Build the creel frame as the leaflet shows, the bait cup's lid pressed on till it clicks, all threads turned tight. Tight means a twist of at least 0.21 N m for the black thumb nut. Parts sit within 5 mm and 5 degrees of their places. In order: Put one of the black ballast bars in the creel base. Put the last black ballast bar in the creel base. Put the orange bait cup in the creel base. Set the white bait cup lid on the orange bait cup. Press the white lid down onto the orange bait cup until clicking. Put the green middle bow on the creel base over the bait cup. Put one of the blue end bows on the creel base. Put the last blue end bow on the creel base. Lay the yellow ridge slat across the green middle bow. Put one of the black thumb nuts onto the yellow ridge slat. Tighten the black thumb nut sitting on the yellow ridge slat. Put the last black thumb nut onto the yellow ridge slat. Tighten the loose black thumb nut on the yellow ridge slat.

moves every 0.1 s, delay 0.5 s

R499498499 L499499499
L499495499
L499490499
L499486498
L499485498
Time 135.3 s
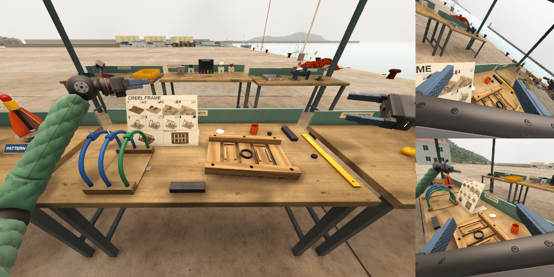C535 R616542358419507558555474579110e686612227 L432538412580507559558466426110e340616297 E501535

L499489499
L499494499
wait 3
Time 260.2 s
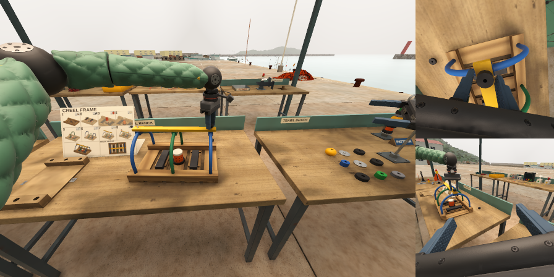C531 R652543372418507557554474580110e682617242 L505574401500600500463500407039e394505341 E496531

L499498499500443500500e517480495
L499498499500443499500
L499498499500444500500
L499498499500443500500e521480494
L500498499500443500500
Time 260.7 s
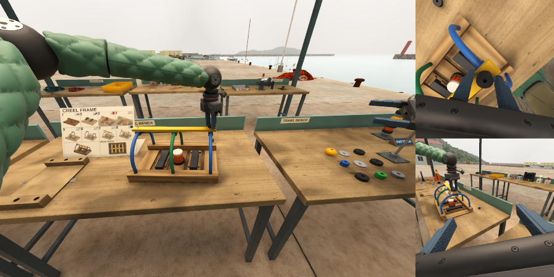C531 R652543372418507557554474580110e682617242 L505574401500600500559500419039e397495337 E496531

L499498498500444500500e525478492
L499499498500443500500
L499498499500443500500
L499498499500443500500
L499498499500455500500
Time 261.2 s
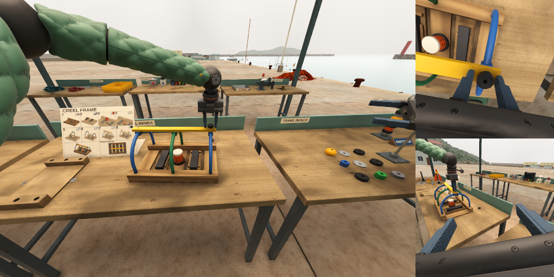C531 R652544372418507557554474580110e682617242 L505574401500600500600500507039e403483332 E496531

L499498499500477500500
hold
hold
L498499499500500500461
hold
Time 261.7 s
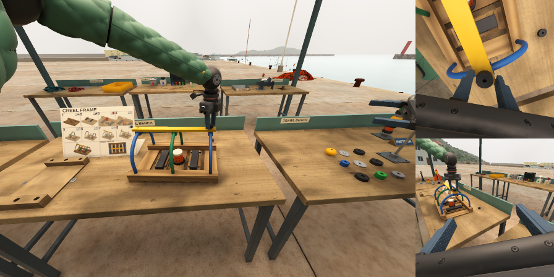C531 R652543372418507557554474580110e682617242 L505574401500600500547500588039e414470326 E496531

hold
hold
L499499499500512500500e493517513
L499499499501532500500e480531520
L498499499500548500500
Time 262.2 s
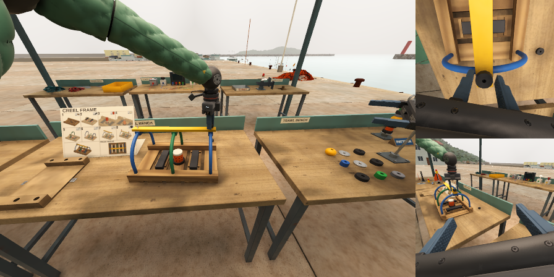C531 R652543372418507557554474580110e682617242 L505574401500600500528500596039e416468324 E496531

L498499499500554500500
L500498499500555500500
L500499498500554500500e490527516
L500499498501555500500
L499499498500554500500
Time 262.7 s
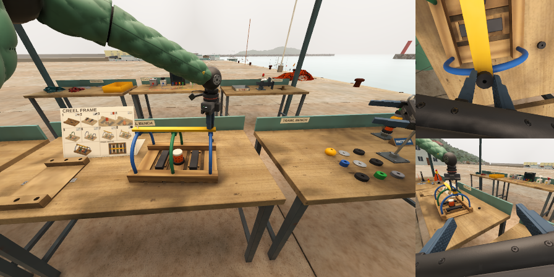C531 R652544372418507557554474580110e682617242 L505574401500600501546500589029e411472327 E496531

L499499499500554500500e494527514
L499499499500554500500
L499499499500554500500
L499499499501555500500e498524512
L499499499501554500500
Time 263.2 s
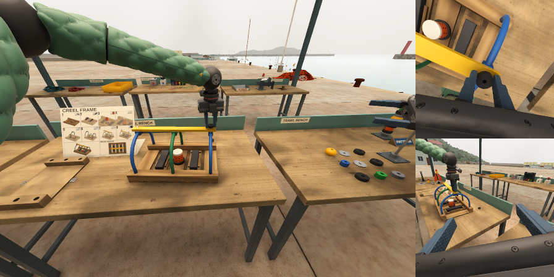C531 R652543372418507557554474580110e682617242 L505574401500600501599500513029e402486333 E496531

L499499499501554501500
L499499499501554501500e501521511
L499499499501555500500
L498499499501554500500
L499499499501554500500e503519509
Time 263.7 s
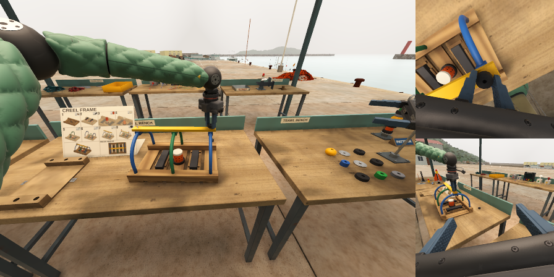C531 R652543372418507557554474580110e682617242 L506574401501600500567500426029e396497338 E496531

L499499499501555501500
L499499499501555501500
L499499500501555500500e503518508
L499499500501555500500
L499499500501555500500
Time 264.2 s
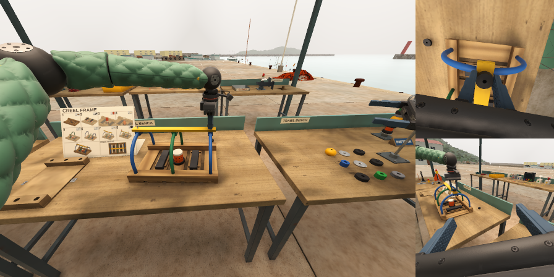C531 R652544372418507557554474580110e682617242 L505574401501600500478500402029e393507342 E496531

L499500499501555500500e504517507
L499500499501555500500
L499500499501555500500
L499500500500555500500e505514506
L499500500500555500500
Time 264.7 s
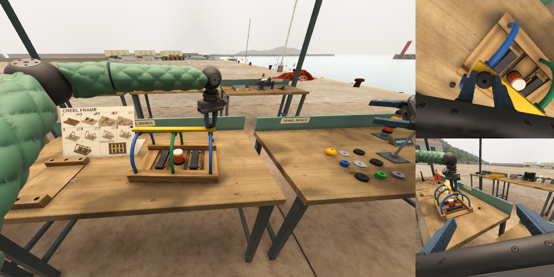C531 R652544372418507557554474580110e682617242 L505574401501600500407501462029e391515344 E496531

L500500499501544500500
L500500499501523500500
hold
hold
hold
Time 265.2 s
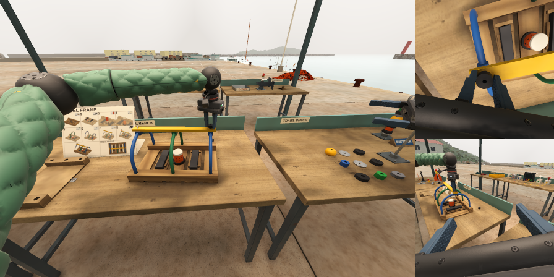C531 R652543372418507557554474580110e682617242 L505574401501600500416501555029e390522346 E496531

L499499499500499500510
hold
hold
L499499499501500500500
L499498499501488500500
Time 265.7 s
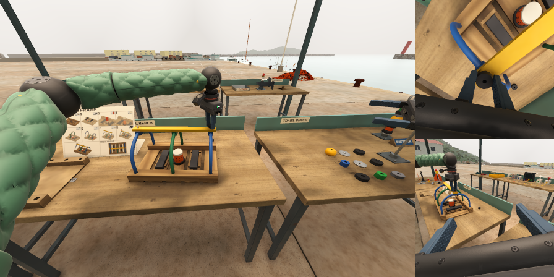C531 R652543372418507557554474580110e682617242 L505574401501600500444500583029e390525346 E496531

L499498499500466500500e507494501
L500498498500448500500
L500498498500443500500
L499498499500441499500e507489500
L498498499500442499500
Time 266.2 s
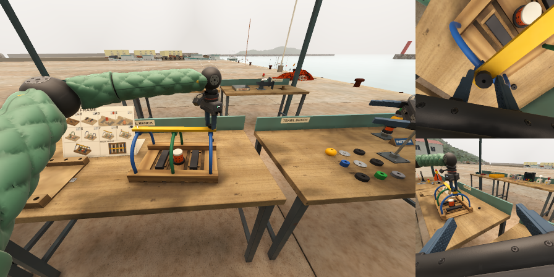C531 R652543372418507557554474580110e682617242 L505575401500600501443500582039e390524346 E496531

L498498499500441499500e507487499
L499499498500442500500
L500499499500442500500e509487499
L500498499500443499500
L499498499500443499500e509486498
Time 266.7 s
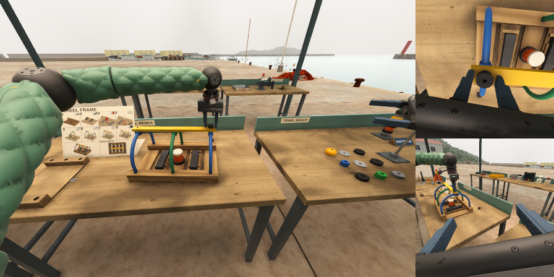C531 R652543372418507557554474580110e682617242 L505574401500600500400500506039e391519345 E496531

L498498499500443500500
L499497499500441500500
L499498499500441500500e511485498
L499498499500441499500
L499498499500442499500e513482496
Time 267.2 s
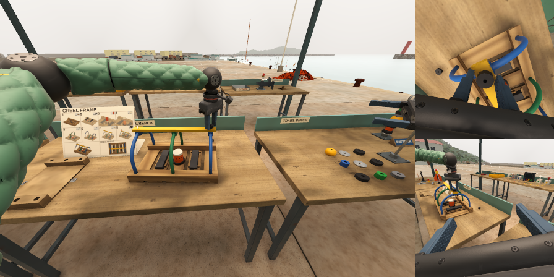C531 R652544372418507557554474580110e682617242 L506575401501600500443501418039e392511343 E496531

L499499498500442500500
L499498498500442500500
L499498499500441500500e515482496
L499498499500442500500
L500498499500443500500e519480495
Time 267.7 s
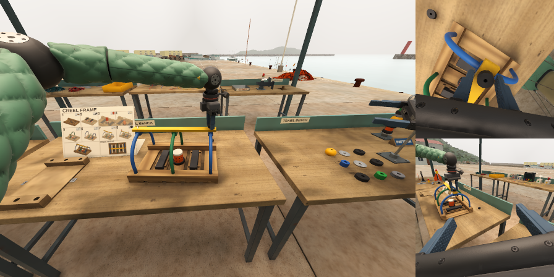C531 R652544372418507557554474580110e682617242 L505574401501600500542500409039e394502340 E496531

L499499499500442500500
L499498499500442500500
L499498499500443500500e522479493
L499498499500442500500
L499498499500441500500
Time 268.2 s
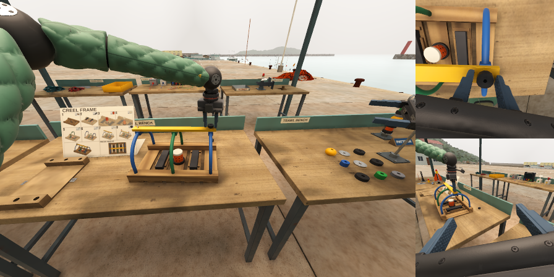C531 R652543372418507557554474580110e682617242 L506574401500600500599500489039e399490335 E496531

L499498498500442500500
L498498499500442500500e530478490
L499498499500454500500
L499498499501477500500
hold
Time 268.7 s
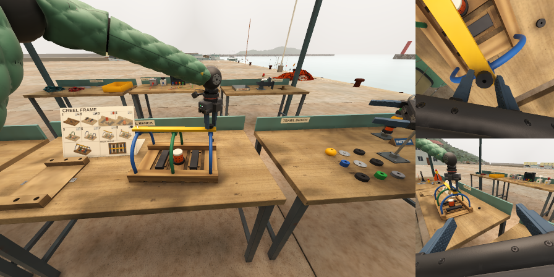C531 R652543372418507557554474580110e682617242 L506574401500600500561500580039e407478330 E496531

hold
L499498499500501499461
hold
L500498498500500500500
hold
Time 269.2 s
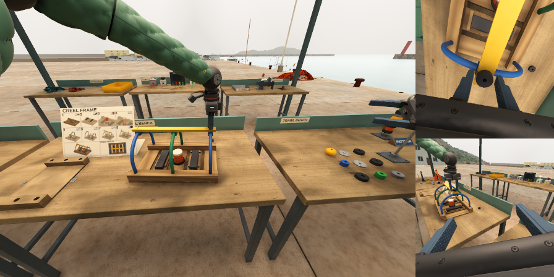C531 R652544372418507557554474580110e682617242 L505574401500600501492499600039e417467324 E496531

L499499499
hold
L498499499500512500500
L499499499500534500500
L499499499500552500500
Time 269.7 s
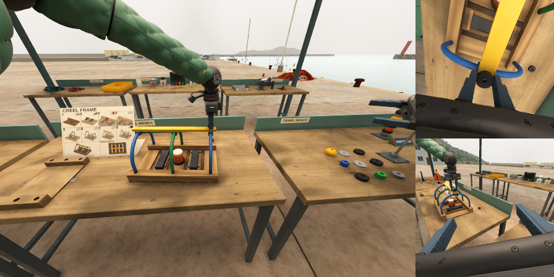C531 R652543372418507557554474580110e682617242 L505574401500600501493499600029e417467324 E496531

L498499499500557500500
L498499499500558500500
L499499499500559501500e489529518
L500499499501558501500
L500499498501558501500
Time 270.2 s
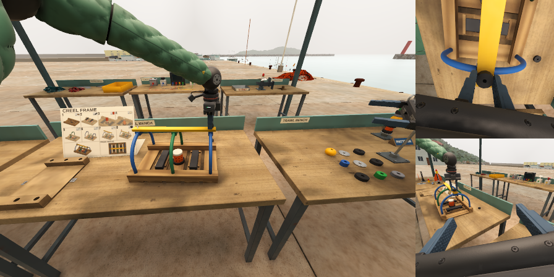C531 R652543372418507557554474580110e682617242 L505574401501600501523499597029e414470326 E496531

L499499499500558500500e491529515
L498499499500559500500
L498499499500559500500
L499499498501557500500e497525513
L499499499501558501500
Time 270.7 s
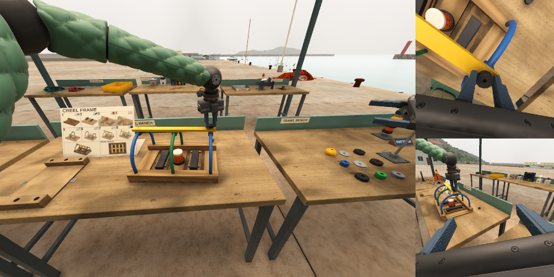C531 R652544372418507557554474580110e682617242 L506574401500600501595500531029e403483332 E496531

L499499499501557501500
L499499499501557500500e500523511
L499499499501558500500
L499499499501558501500
L499499499501559501500e503521510
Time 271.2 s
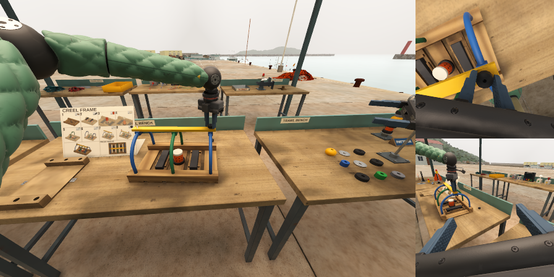C531 R652544372418507557554474580110e682617242 L506574401501600500575499434029e396496337 E496531

L499499499501558500500
L499499499501558500500e502519508
L499499499501558500500
L499499500500558500500e504518508
L499499500500559500500
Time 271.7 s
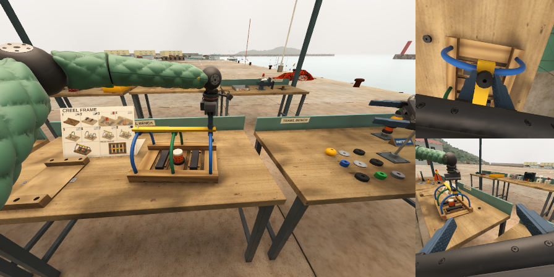C531 R652543372418507557554474580110e682617242 L506574401500600500483500402029e393507341 E496531

L499499500501559500500
L499500499501559500500e504517507
L499500499501558500500
L499500499501558500500
L499500499501558500500e505515506
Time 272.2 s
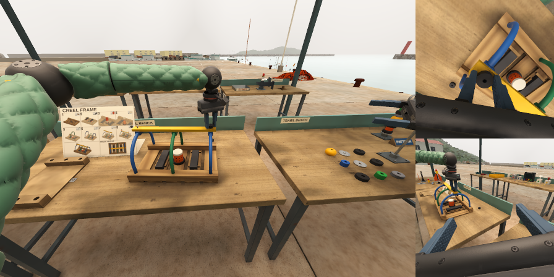C531 R652543372418507557554474580110e682617242 L506574401500600500407500463029e391515344 E496531

L499500499500545500500
L500499499500523501500
hold
L499499499500501500500
hold
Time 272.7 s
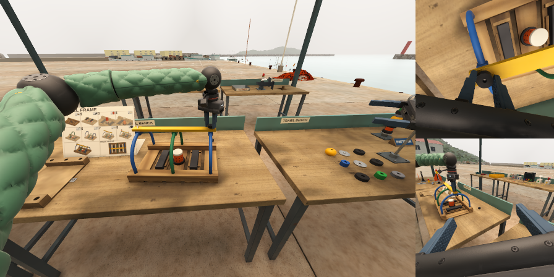C531 R652543372418507557554474580110e682617242 L505574401501600500422500562029e390523346 E496531

hold
hold
L500499499500500500510
hold
hold
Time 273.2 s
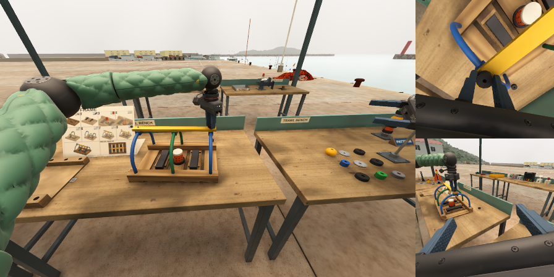C531 R652543372418507557554474580110e682617242 L505574401501600500444500583029e390524346 E496531

L499499499
L498499499500488500500
L498498499500466500500
L499498499500449500500e507489500
L500498498500443500500
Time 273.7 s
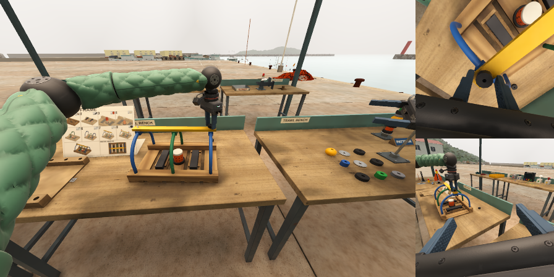C531 R652543372418507557554474580110e682617242 L506574401501600500444500583039e390525346 E496531

L500498498500441500500
L499498499500443500500e507490500
L499498500500442499500
L499498499500442499500e506487498
L498499498500442500500
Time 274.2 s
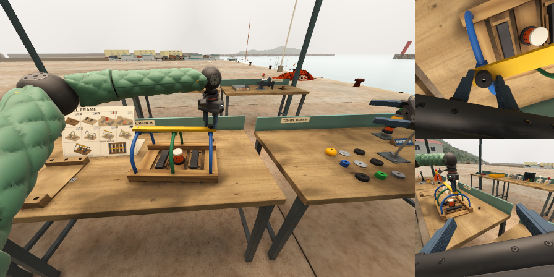C531 R652543371418507557554474580110e682617242 L506575401500600500411500545039e390522346 E496531

L499498499500441500500
L499498499500442500500e509487499
L499498499500443499500
L499498499500442500500e510484497
L499499498500442500500
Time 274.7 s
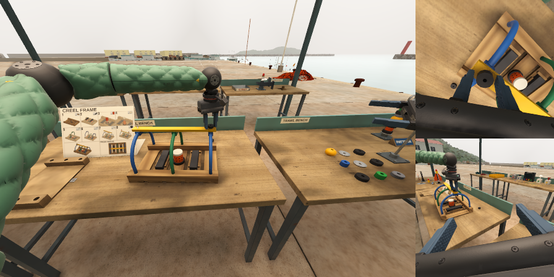C531 R652544372418507557554474580110e682617242 L506575401501600500415501447039e391515344 E496531

L499498499500442500500
L499498499500443499500e512483497
L499498499500441500500
L500497498500441500500
L499498498500442500500
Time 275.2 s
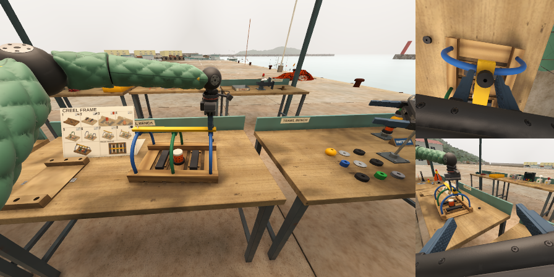C531 R652543372418507557554474580110e682617242 L505574401500600500502500400039e393506341 E496531

L499498499500443500500e516481495
L499499499500443500500
L499498499500442500500
L499498499500441500500e519480494
L499498499500441500500
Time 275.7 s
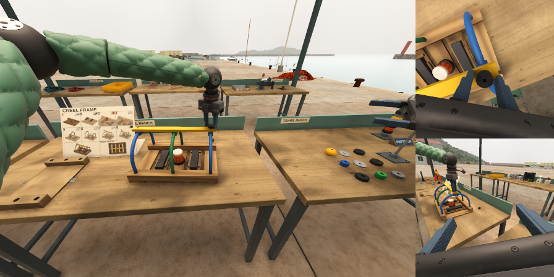C531 R652543372418507557554474580110e682617242 L506574401500600500587500451039e397496338 E496531

L499498499500443500500
L499498499500441500500e525478491
L499498499500442500500
L499498498500442500500
L499498499500455500500
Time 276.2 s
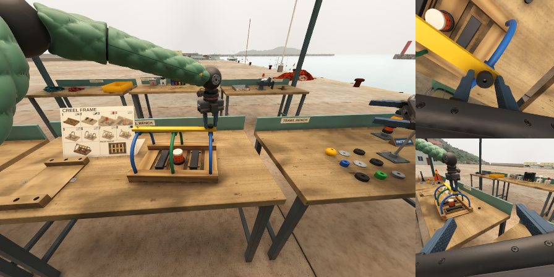C531 R652543372418507557554474580110e682617242 L506574401500600500588500548039e403484333 E496531

L499498499501476500500
L499499499501493500500
L498499499
L498499499500500500461
hold
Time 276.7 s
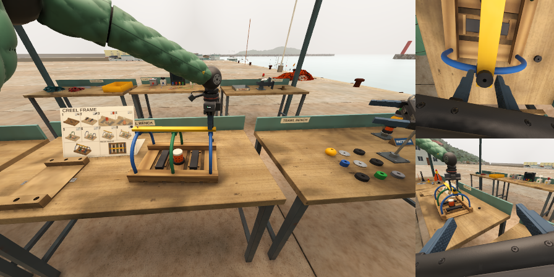C531 R652543372418507557554474580110e682617242 L505574401500600500505500600039e413471326 E496531

hold
hold
hold
L499498499
L499498499500513500500
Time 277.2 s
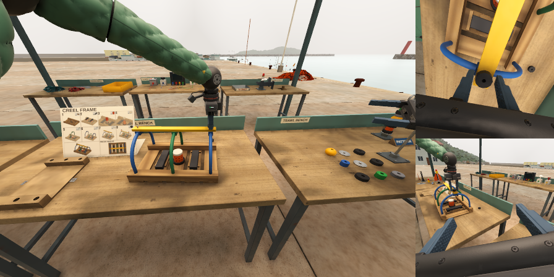C531 R652543372418507557554474580110e682617242 L505574401500600501493499600039e415468324 E496531

L499498499500534500500
L499499499500551500500
L499498499500558500500e484530519
L499498499500558500500
L499498498500557500500
L499499498500559500500e489530518
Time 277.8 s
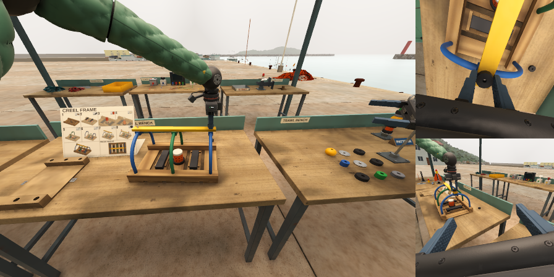C531 R652543372418507557554474580110e682617242 L505574401500600501499499600029e415469325 E496531

L499499499500558500500
L499498499500558501500
L499499499501557501500e495527514
L498499499500559500500
L499498499500558500500e498525512
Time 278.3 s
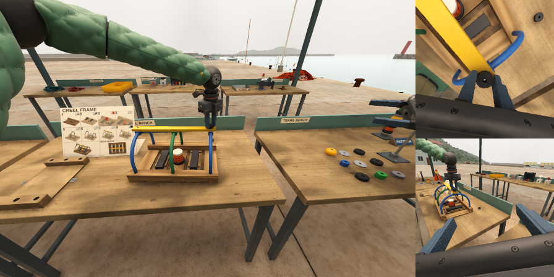C531 R652543372418507557554474580110e682617242 L505574401500600501582499558029e404482332 E496531

L499498499501558501500
L499498498501557501500
L498499499501559501500e499523511
L498499499501558500500
L499499499501559501500
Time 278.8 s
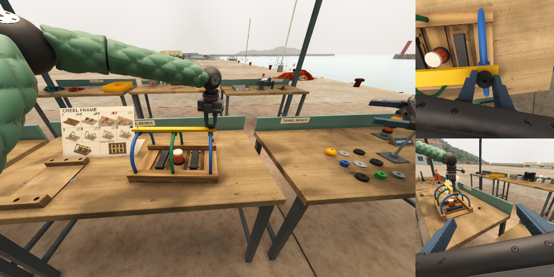C531 R652544372418507557554474580110e682617242 L505575401501600500592499460029e397495337 E496531

L499499499501557501500e503519509
L499498499501559501500
L499498499501559500500
L499499499501558500500e503518508
L499499500500558500500
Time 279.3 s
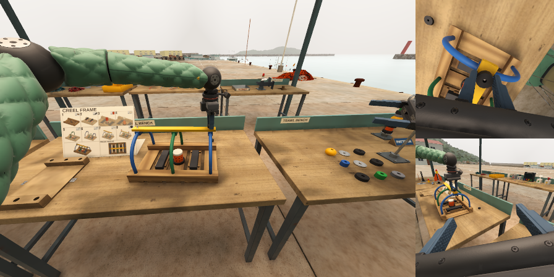C531 R652543372418507557554474580110e682617242 L505574401501600500512500401029e393505341 E496531

L499499499501558500500
L499499499501559500500e504518507
L499499499500559500500
L499499500500558500500e506515507
L500499499501559500500
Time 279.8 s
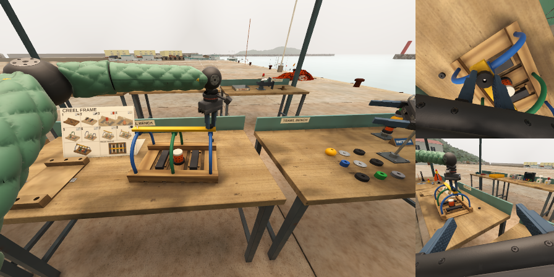C531 R652544372418507557554474580110e682617242 L505574400500600500421501438028e391514344 E496531

L499499499501557500500
L499499499501546500500
L499499499500525500500
hold
hold
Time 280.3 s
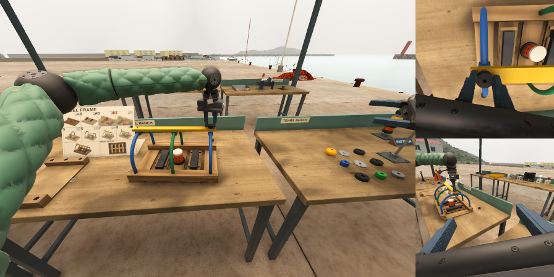C531 R652543372418507557554474580110e682617242 L505574401501600500407501536028e390522346 E496531

L499499499500500500510
hold
hold
hold
L500498499500496500500e507497502
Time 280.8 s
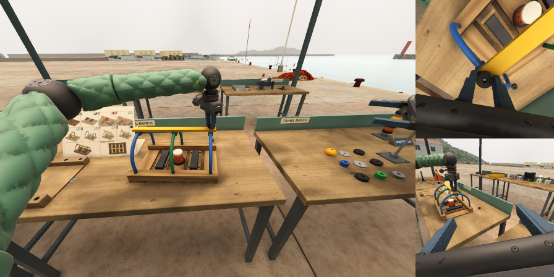C531 R652544372418507557554474580110e682617242 L505575401501600500445500583028e390526347 E496531

L500498499500477500500
L499498499500457500500
L498498498500446500500
L499498499500444500500e506489499
L499498499500444500500
